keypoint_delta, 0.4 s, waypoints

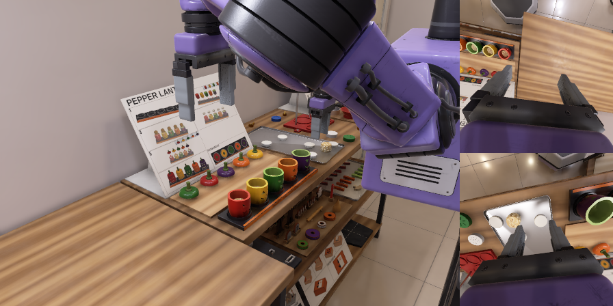R 290 447 1126, -1 100 -1, -63 -1 -78, 50. L -42 188 611, 0 100 0, -62 0 -78, 94. Base. Camera 1341, -1 42 91, 100 2 0

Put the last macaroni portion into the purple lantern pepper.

R537523547504499502504502503 L499500499 B500500500
